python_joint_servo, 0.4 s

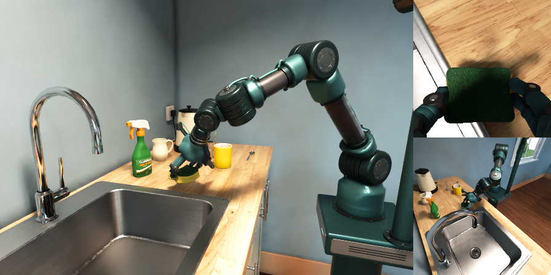R joints -41 34 89 46 38 124, 619 251 987, 46 -35 -82, -49 -86 10, 70, tips 0 -47 144, 35 99 132, 12 40 147, -12 42 147, -35 99 132. Camera 297 1033 1289, 29 -93 -22, -95 -30 0
arm.servo_j([-0.710, 0.600, 1.554, 0.802, 0.666, 2.157])
arm.gripper.move(0.070)
arm.move_thumb(0.000, -0.047, 0.144)
arm.move_index(0.035, 0.099, 0.132)
arm.move_middle(0.012, 0.040, 0.147)
arm.move_ring(-0.012, 0.042, 0.147)
arm.move_little(-0.035, 0.099, 0.132)

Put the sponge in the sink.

arm.servo_j([-0.731, 0.631, 1.469, 0.663, 0.617, 1.996])
arm.gripper.move(0.055)
arm.move_thumb(0.000, -0.043, 0.144)
arm.move_index(0.035, 0.100, 0.131)
arm.move_middle(0.012, 0.037, 0.147)
arm.move_ring(-0.012, 0.037, 0.147)
arm.move_little(-0.035, 0.102, 0.130)
